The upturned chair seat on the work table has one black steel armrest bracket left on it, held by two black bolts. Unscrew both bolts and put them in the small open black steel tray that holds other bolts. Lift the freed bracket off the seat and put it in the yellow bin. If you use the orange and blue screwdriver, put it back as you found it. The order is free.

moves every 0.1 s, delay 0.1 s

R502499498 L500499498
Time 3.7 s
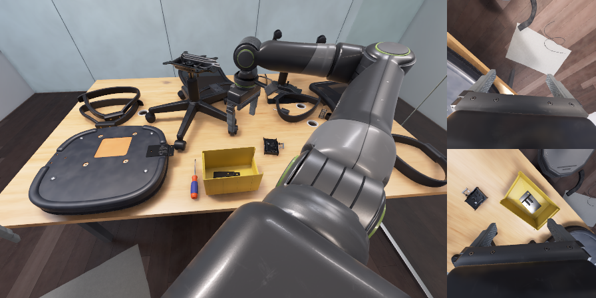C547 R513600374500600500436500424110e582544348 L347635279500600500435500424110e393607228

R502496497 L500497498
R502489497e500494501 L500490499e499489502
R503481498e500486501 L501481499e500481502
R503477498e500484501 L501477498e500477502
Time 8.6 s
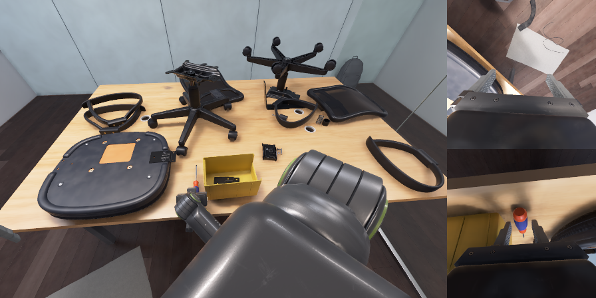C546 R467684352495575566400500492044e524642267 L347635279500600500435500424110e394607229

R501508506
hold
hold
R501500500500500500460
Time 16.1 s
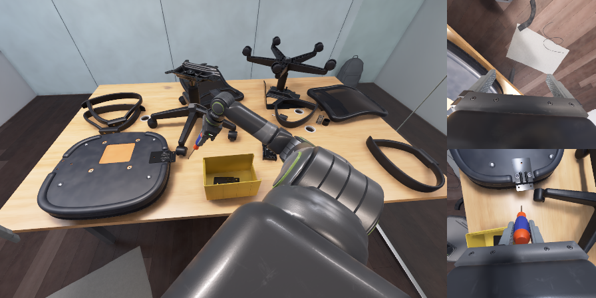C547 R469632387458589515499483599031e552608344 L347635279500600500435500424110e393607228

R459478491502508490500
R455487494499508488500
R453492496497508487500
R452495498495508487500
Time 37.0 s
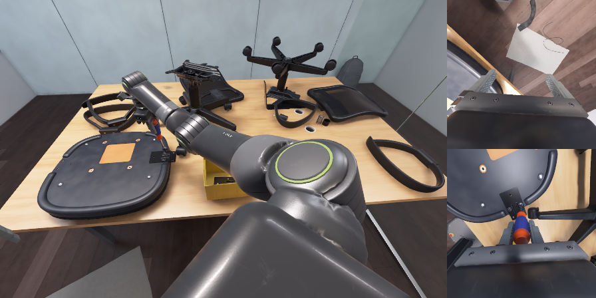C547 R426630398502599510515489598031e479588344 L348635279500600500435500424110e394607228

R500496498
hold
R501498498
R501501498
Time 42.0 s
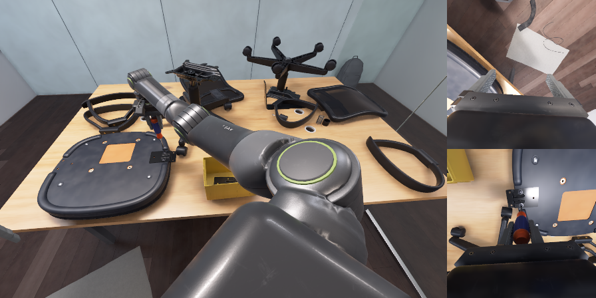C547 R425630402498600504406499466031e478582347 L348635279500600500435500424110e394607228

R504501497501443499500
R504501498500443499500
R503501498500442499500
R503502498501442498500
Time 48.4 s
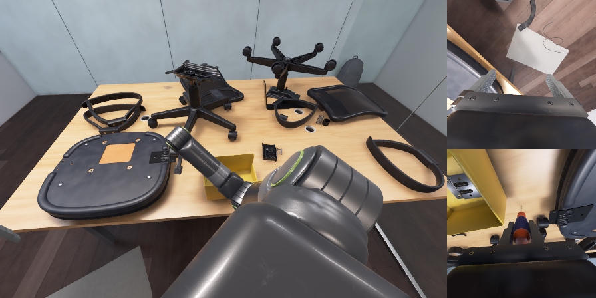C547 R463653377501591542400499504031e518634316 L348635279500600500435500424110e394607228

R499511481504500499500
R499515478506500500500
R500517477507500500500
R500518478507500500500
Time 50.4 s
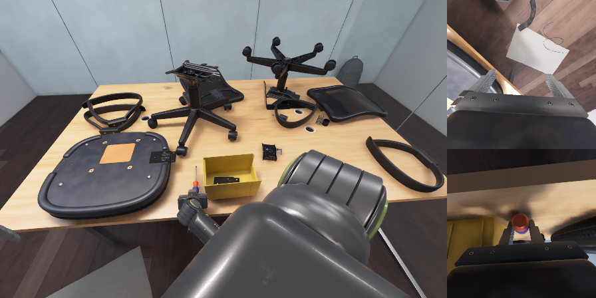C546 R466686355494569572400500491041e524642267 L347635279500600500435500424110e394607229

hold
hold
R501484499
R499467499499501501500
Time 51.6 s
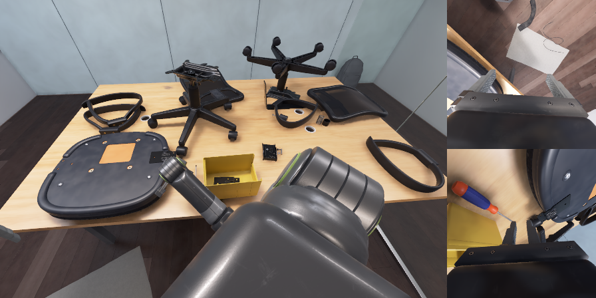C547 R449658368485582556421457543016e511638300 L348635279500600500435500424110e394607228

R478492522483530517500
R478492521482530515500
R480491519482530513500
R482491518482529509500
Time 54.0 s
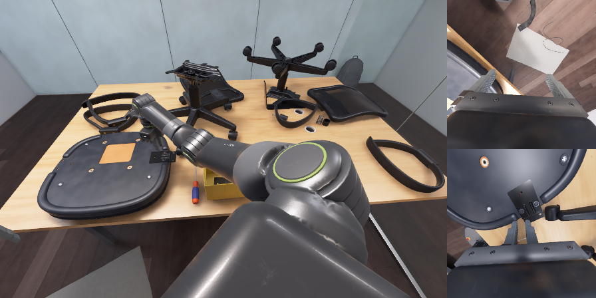C547 R427648389500600500528500596016e482598340 L348635279500600500435500424110e394607228

R501501498 L501501499
R501507498e495503501 L501508499e499506502
R501516498e496512501 L501517499e499515502
R501522499e496516501 L501523499e499519502
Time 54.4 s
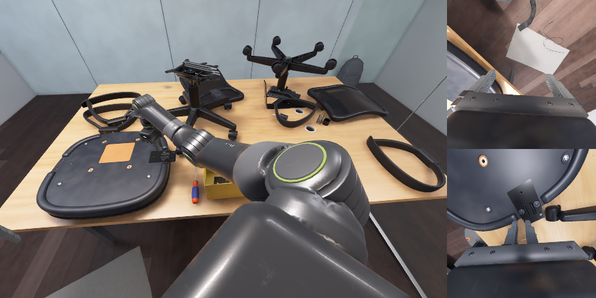C547 R427649389500600500528500596016e482598340 L348636279500600500435500424110e394607228

R501524499e495515500 L500524499e500519502
R501521498e496515500 L501521499e499518502
R502517498e496515501 L501517499e498517502
R502511498e497514502 L501512499e497515503
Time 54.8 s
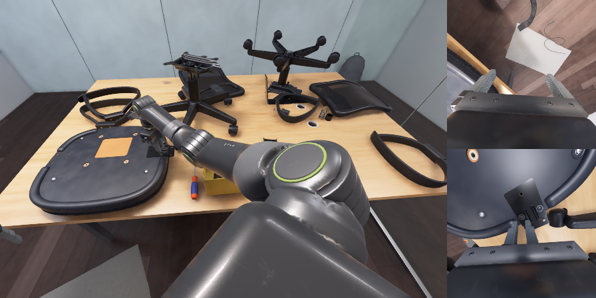C547 R427650389500600500528500596016e482598340 L348637279500600500435500424110e395608228

R502504499e496505502
R501500499
hold
hold
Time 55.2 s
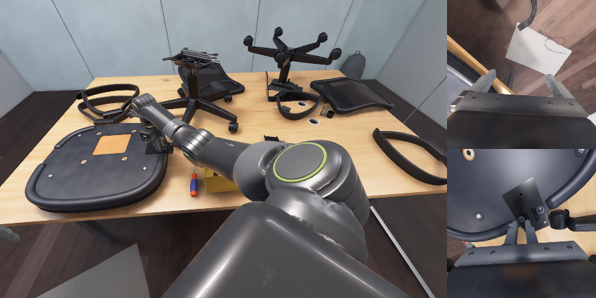C547 R427648390500600500528500596016e482598340 L348635279500600500435500424110e394607228

hold
R500508498
R499515498
R500512498
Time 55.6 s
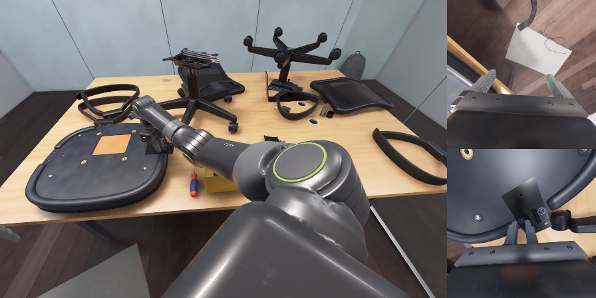C547 R427652389500600500528500596016e481598340 L348635279500600500435500424110e394607228

R501506499
hold
hold
hold
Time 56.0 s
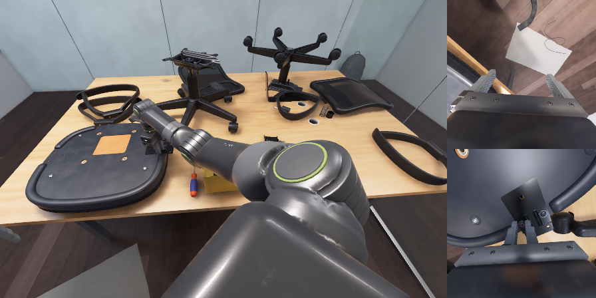C547 R426653390500600500528500596016e481597340 L348636279500600500435500424110e394607228

hold
R502501499500499500484
R501500499
hold
hold
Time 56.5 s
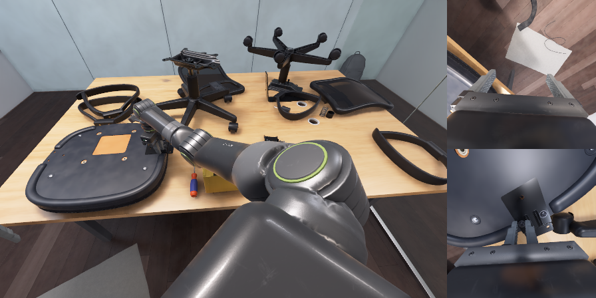C547 R426653390500600500527500596015e481597340 L348635279500600500435500424110e394607228

hold
hold
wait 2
R501500498500477500500
R501500498500453500500
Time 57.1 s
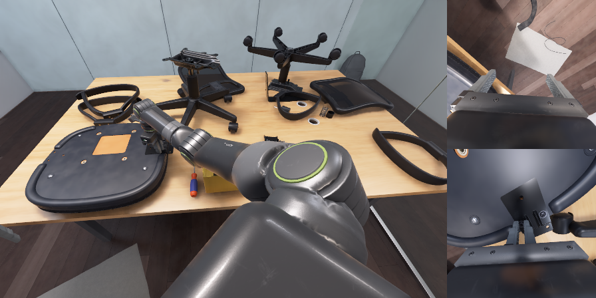C547 R426653390500600500523500597010e481597340 L348635279500600500435500424110e394607228

R501500498500444500500
R501500498500443500500
R501500498500443500500
R501500498500443500500
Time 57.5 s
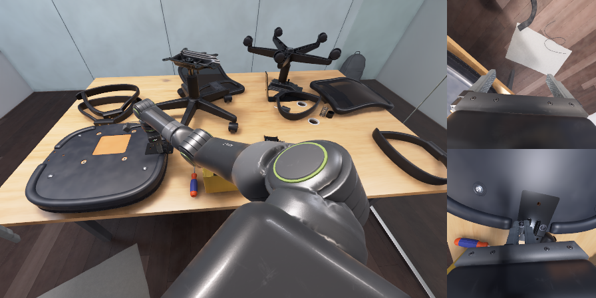C547 R426653390500600500443500582010e481597340 L348635279500600500435500424110e394607228

R501500498500443500500
R501500498500443500500
R501500498500443500500
R501500498500442500500
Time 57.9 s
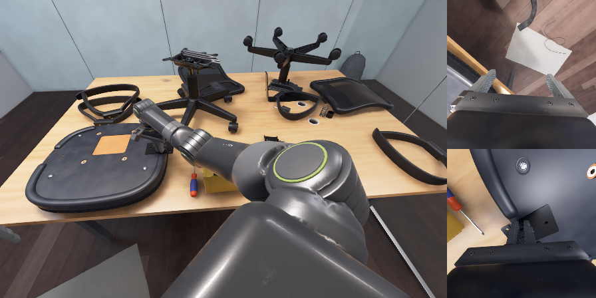C547 R426653390500600500401500510010e481597340 L348635279500600500435500424110e394607228

R501500498500443500500
R501500498500443499500
R502500498500443499500
R502500498500443500500
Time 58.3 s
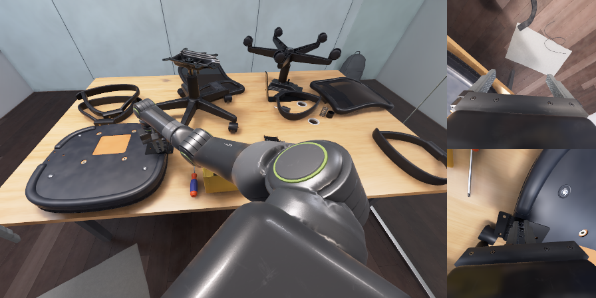C547 R426653390500600500427500431010e480597340 L348635279500600500435500424110e394607228

R502500498500443500500
R502500498500443500500
R502500498500443500500
R502500498500443500500
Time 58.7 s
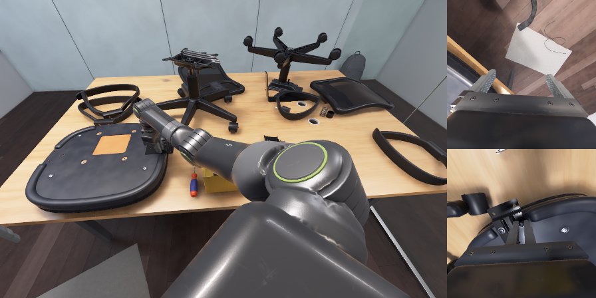C547 R426653390500600500505500400010e481597340 L348635279500600500435500424110e394607228

R502500498500443500500
R502499498500443500500
R502499498500443500500
R502499498500443500500
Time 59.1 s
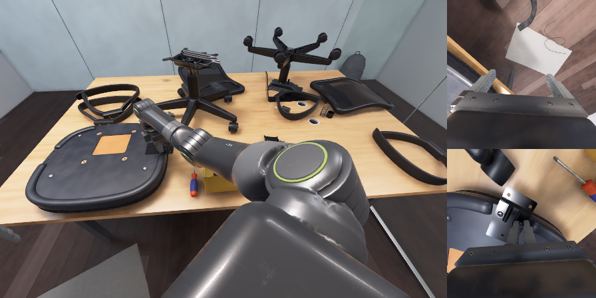C547 R426653390500600500579500439010e481597340 L348636279500600500435500424110e394607228

R501499498500443500500
R501499498500443500510
R501499498500443500505
R501499498500447500500
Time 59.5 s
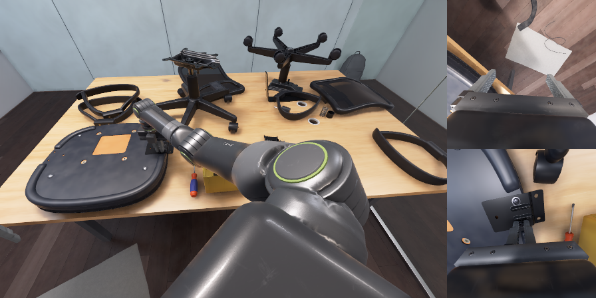C547 R426653390500600500598500521010e480597340 L348635279500600500435500424110e394607228

R501499498500468500500
R502499498500489500500
hold
R502499499
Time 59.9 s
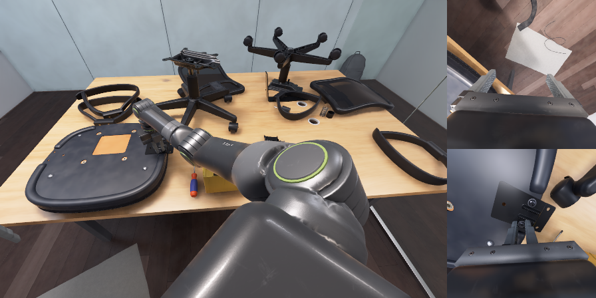C547 R426653390500600500582500558015e481597340 L348636279500600500435500424110e394607228

hold
hold
R501498498500525501500
R501498498500550501500
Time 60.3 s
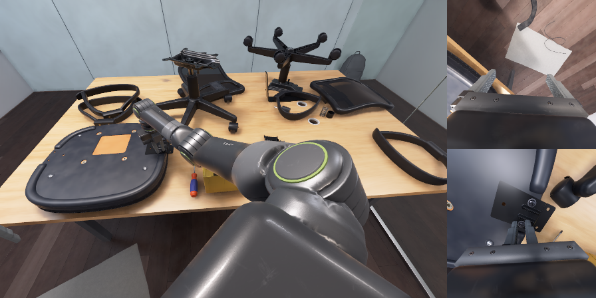C547 R426653390500600500585500553015e481597340 L348635279500600500435500424110e394607228

R502499499500558500500
R502499499500558500500
R501498498500559500500
R501498498500559500500
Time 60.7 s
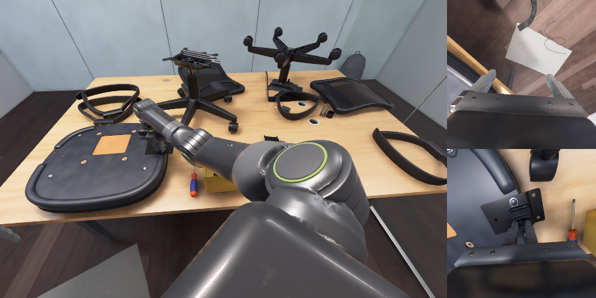C547 R426653390499600500595500469015e481597340 L348635279500600500435500424110e394607228

R501498498500559500500
R502499498500559500500
R502499498500558500500
R501499498500559500500
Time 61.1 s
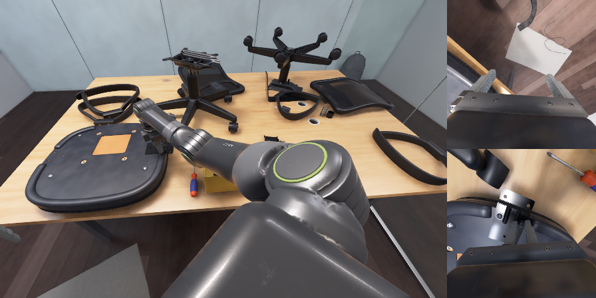C547 R426653390500600500535500406015e481598340 L348635279500600500435500424110e394607228

R501499498500559500500
R501499498500559500500
R502498498499559500500
R502498498500558500500
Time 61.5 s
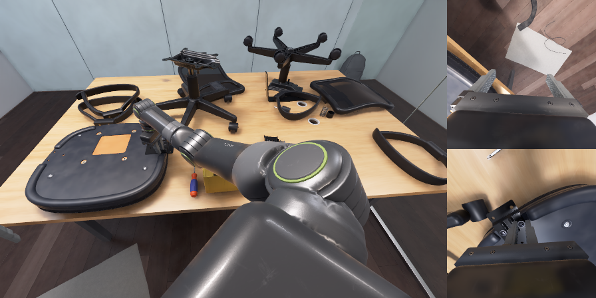C547 R426653390500600500448500414015e481597340 L348635279500600500435500424110e394607228

R502498499500558500500
R501499498500559500500
R501499499500559500500
R501499498500559501500
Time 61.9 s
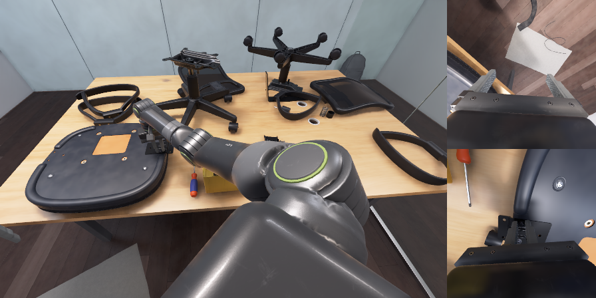C547 R426653390500600500401500486015e480597340 L348635279500600500435500424110e394607228

R502498498500559501500
R502498498500559500500
R501498498500559500500
R501499498500558500500
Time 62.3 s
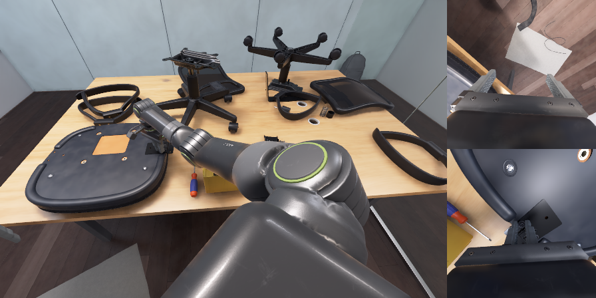C547 R426653390500600500428500569015e481597340 L348635279500600500435500424110e394607228

R501499498500558500500
R501499499500559500500
R502499498500559500500
R502499498500555500485
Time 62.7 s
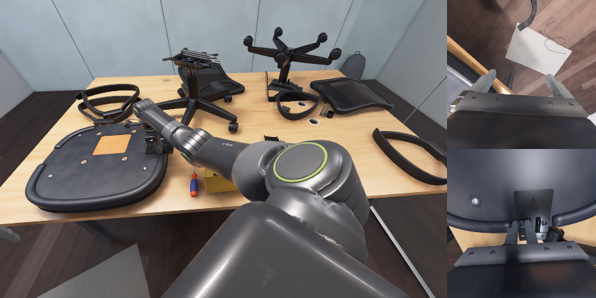C547 R426653390500600500508500600015e481597340 L348635279500600500435500424110e394607228

R502500498501534500500
R501500499501512500500
hold
hold
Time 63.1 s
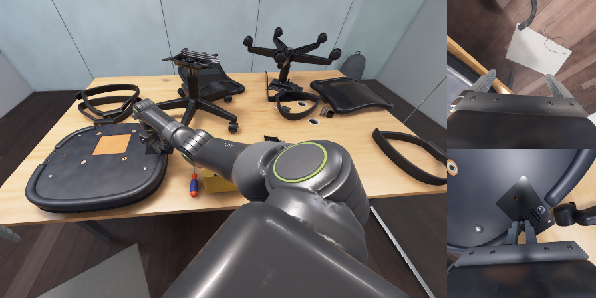C547 R426653390500600500548500588011e481597340 L348635279500600500435500424110e394607228

hold
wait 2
R502499498500475500500
R502499498500450500500
R501499498500442500500
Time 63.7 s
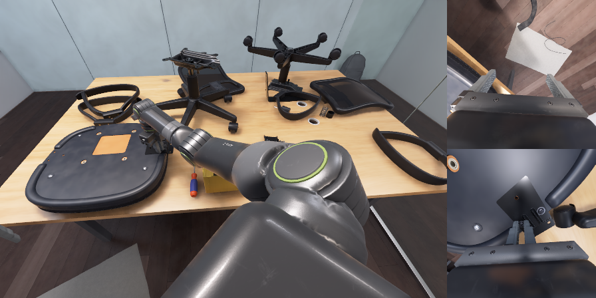C547 R426653390500600500524500597010e481597339 L348636279500600500435500424110e394607228

R501499498500441500500
R501499498500441500500
R501499498500441500500
R501499498500441500500
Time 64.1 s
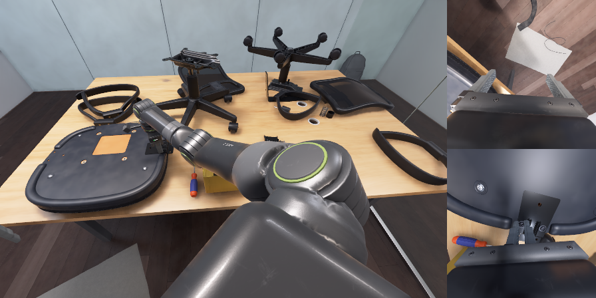C547 R426653390500600500439500580010e481597340 L348635279500600500435500424110e394607228

R501499498500441500500
R501499498500441500500
R501499498500441500500
R501499498500441500500
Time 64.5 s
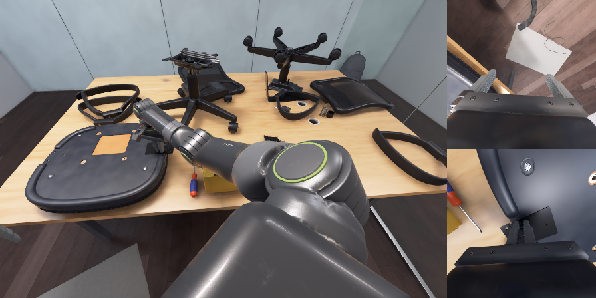C547 R426653390500600500400500502010e481597340 L348635279500600500435500424110e394607228

R501499498500441500500
R501499498500441500500
R501499498500442500500
R501499498500442500500
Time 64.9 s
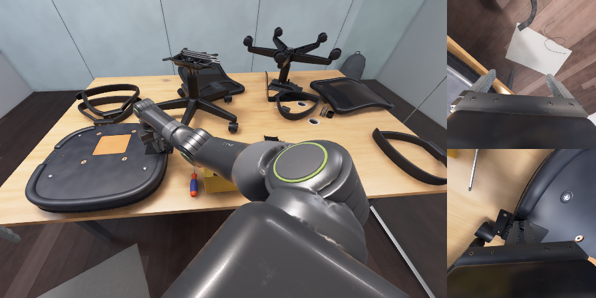C547 R426653390500600500436500423010e481597340 L348635279500600500435500424110e394607228

R501499498500441500500
R501499498501441500500
R502499498501441500500
R502499498500441500500
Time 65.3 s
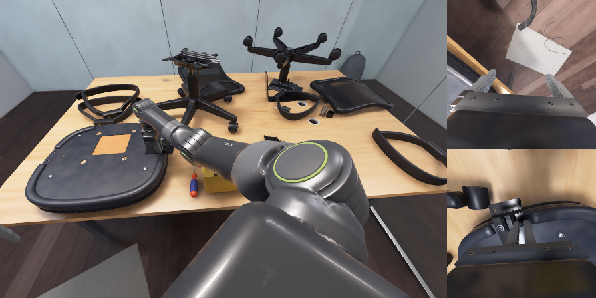C547 R426653390500600500519500402010e481597340 L348635279500600500435500424110e394607228

R501499498500441500500
R501499498500442500500
R501499498500441500500
R501499498500441500500
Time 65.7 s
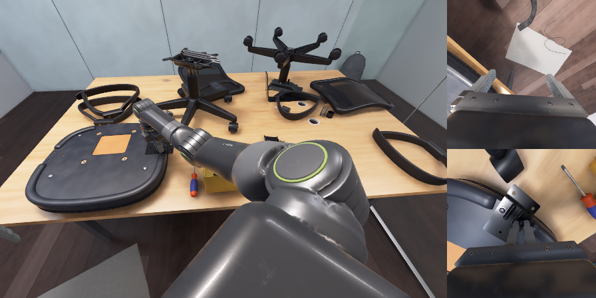C547 R426653390500600500589500454010e480597340 L348635279500600500435500424110e394607228

R501499498500441500510
R501499498500441500505
R501499498500446500500
R501499498500466500500
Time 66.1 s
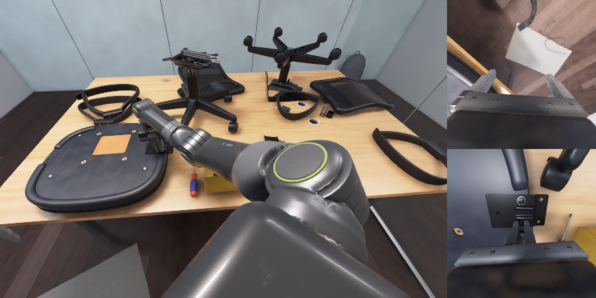C547 R426653390500600500592500540010e481597340 L348635279500600500435500424110e394607228

hold
hold
hold
hold
hold
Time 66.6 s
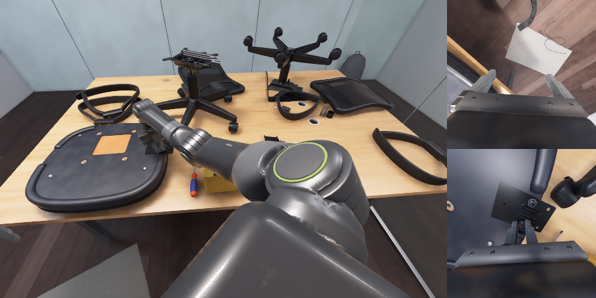C547 R426653390500600500582500557015e481597339 L348635279500600500435500424110e394607228

hold
hold
R503498499
hold
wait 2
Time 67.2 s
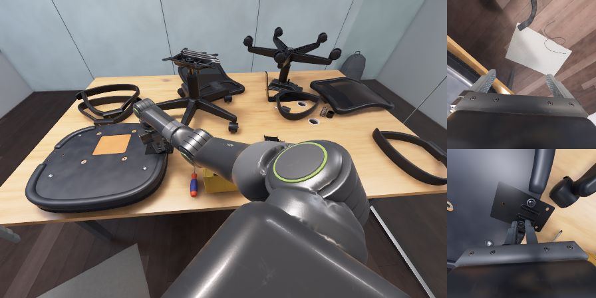C547 R427653390500600500582500557015e481597340 L348635279500600500435500424110e394607228

R501499498500524500500
R501498498500549501500
R501498498500558501500
R502499498500559500500
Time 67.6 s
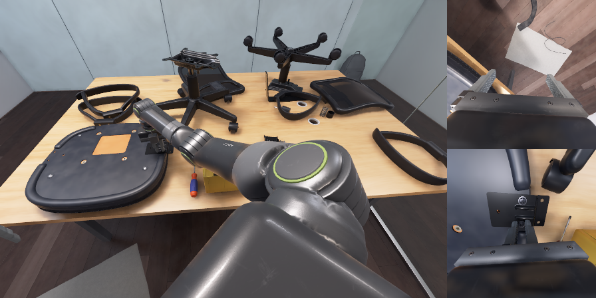C547 R426653390500600500600500502015e481597340 L348636279500600500435500424110e394607228

R502499498500559500500
R501498498500559500500
R501499498500559500500
R501499498500558500500
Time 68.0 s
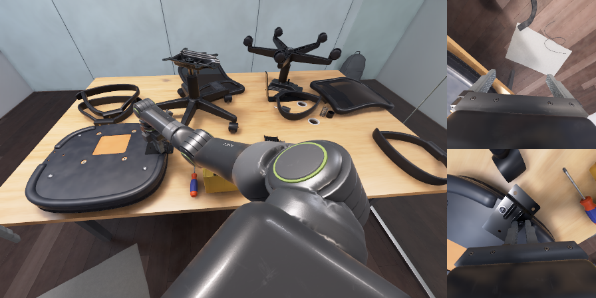C547 R426653390500600500564500423015e481597340 L348635279500600500435500424110e394607228

R502499498500559500500
R502498499500559500500
R502498499500559500500
R501498498500559500500
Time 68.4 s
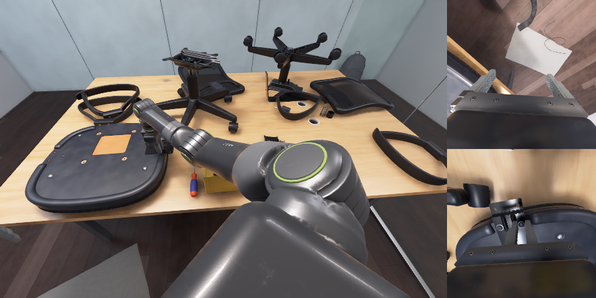C547 R427653390500600500480500402015e481597340 L348635279500600500435500424110e394607228

R501499498500558500500
R501499498500558501500
R502498498500559501500
R502498498500559500500
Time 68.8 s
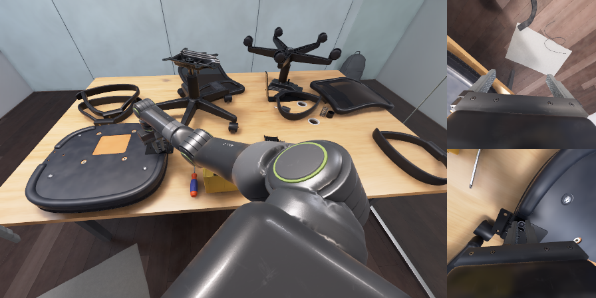C547 R427653390500600500411500454015e481597340 L348636279500600500435500424110e394607228

R501499498500559500500
R501499498500559500500
R502499499500559500500
R502498499500558500500
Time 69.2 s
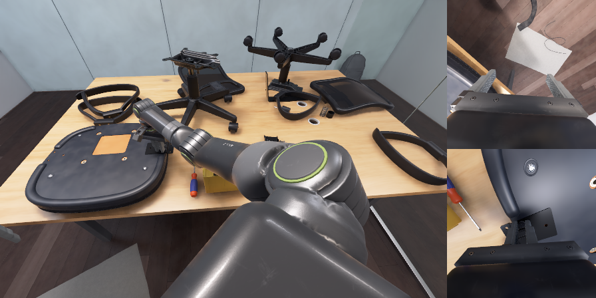C547 R427653390500600500409500541015e481597340 L348636279500600500435500424110e394607228

R501498498500558501500
R501498498500559501500
R502499498500559500500
R502499498500559500500
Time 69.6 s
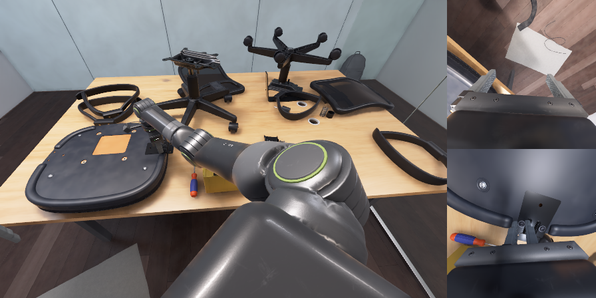C547 R427653390500600500475500597015e481597340 L348635279500600500435500424110e394607228

R501500498500559500500
R501500498500554500485
R501499498500534500500
hold
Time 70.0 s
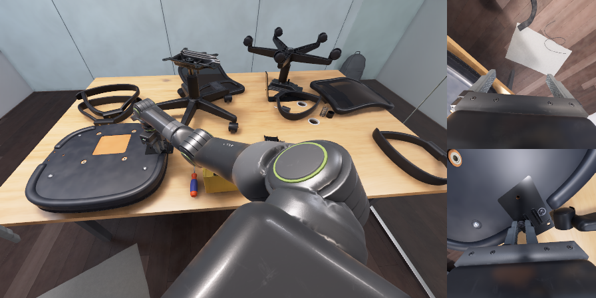C547 R427653390500600500547500588015e481597340 L348636279500600500435500424110e394607228

hold
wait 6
R501499498
hold
hold
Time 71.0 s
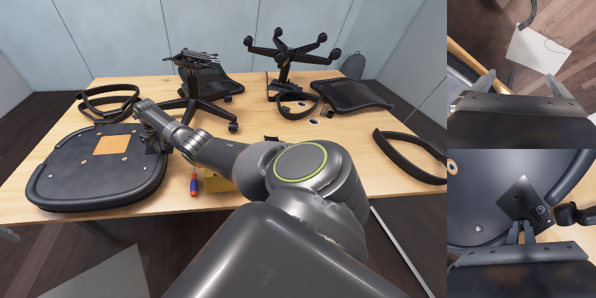C547 R426653390500600500547500588011e481597340 L348635279500600500435500424110e394607228

R501499498500476500500
R501499498500451500500
R501499498500442500500
R501499498500441500500
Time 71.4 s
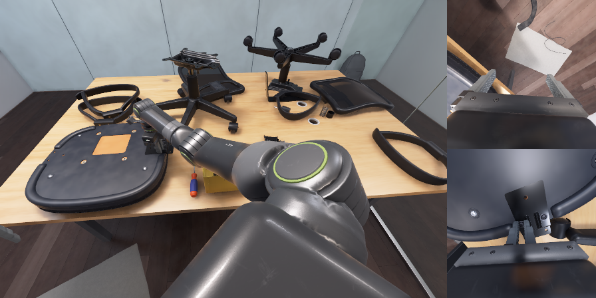C547 R426653390500600500491500600011e481597340 L348635279500600500435500424110e394607228

R501499498500441500500
R501499498500441500500
R501499497500441500500
R501499497500442500500
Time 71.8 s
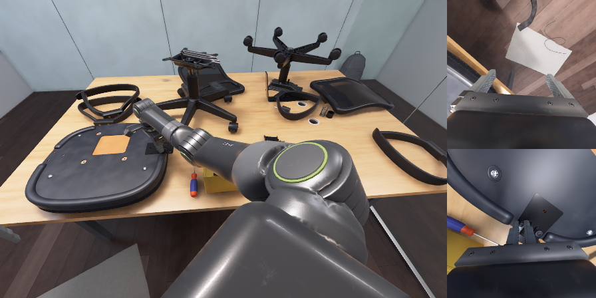C547 R426653390500600500416500555011e481597339 L348635279500600500435500424110e394607228

R501499497500441500500
R502499497500441500500
R502499497500441500500
R502499497499441500500
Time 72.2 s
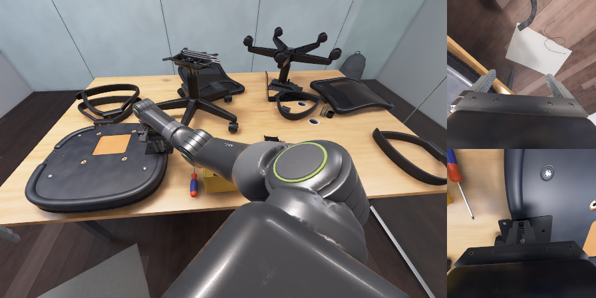C547 R426653390500600501405500469011e481597339 L348636279500600500435500424110e394607228

R502499497499442500500
R502499497500442500500
R502499497500441500500
R502499497500441500500
